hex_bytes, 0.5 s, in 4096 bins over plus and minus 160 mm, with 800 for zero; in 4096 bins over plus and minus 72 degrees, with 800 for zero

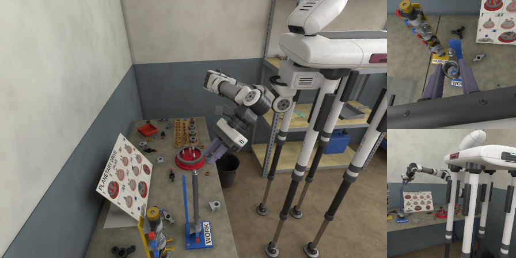R 37 430 502, -65 71 -27, -38 0 92, 26. Base. Camera 845, -2 54 84, 100 3 0

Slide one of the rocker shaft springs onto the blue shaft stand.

8F680092B80F80380DDB7800800800
